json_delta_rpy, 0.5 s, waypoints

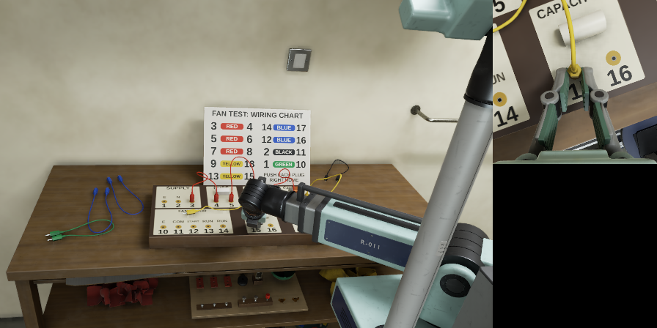R 497 346 70, 55 -19 -82, -33 -94 0, 14. Base. Camera -560 622 884, 85 -18 -49, -16 -98 9

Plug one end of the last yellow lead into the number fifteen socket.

{"arm": {"position": {"x": 0.2, "y": 0.9, "z": 1.1}, "rotation": {"roll": -0.4, "pitch": 0.3, "yaw": 0.0}, "grip": 0.29}}
